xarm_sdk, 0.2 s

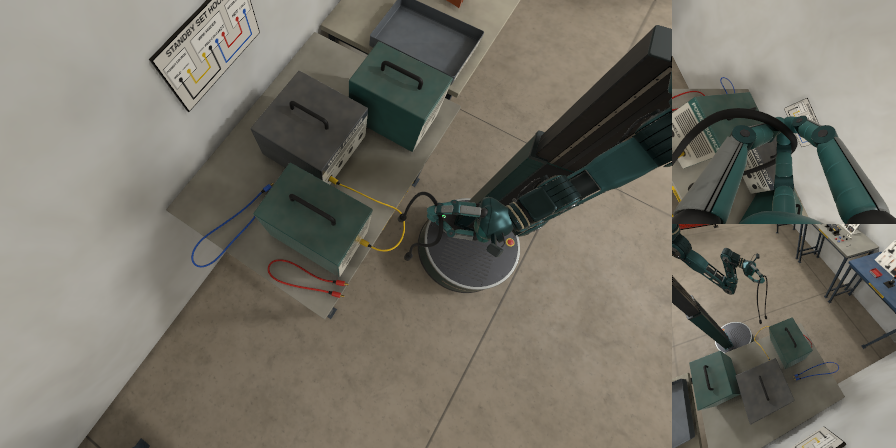R 396 -386 1382, 21 -97 -14, -83 -25 50, 0, tips 0 -6 154, 6 3 154, -5 3 155. Base. Camera 697 -475 2102, -25 -14 -96, -41 91 -3
arm.set_servo_cartesian([396.1, -386.4, 1382.0, 105.5, -58.8, -1.0])
arm.set_gripper_position(0)
arm.move_thumb(0.0, -5.6, 153.8)
arm.move_index(5.7, 3.3, 153.5)
arm.move_middle(-5.1, 3.0, 154.6)
base.move(0.0, 0.0, 0.0)

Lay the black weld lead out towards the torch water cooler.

arm.set_servo_cartesian([398.0, -386.4, 1381.7, 105.4, -58.6, -0.9])
arm.set_gripper_position(299)
arm.move_thumb(0.0, 27.3, 130.1)
arm.move_index(-31.1, -18.0, 117.4)
arm.move_middle(33.9, -19.5, 115.2)
base.move(-25.1, -0.1, 0.5)
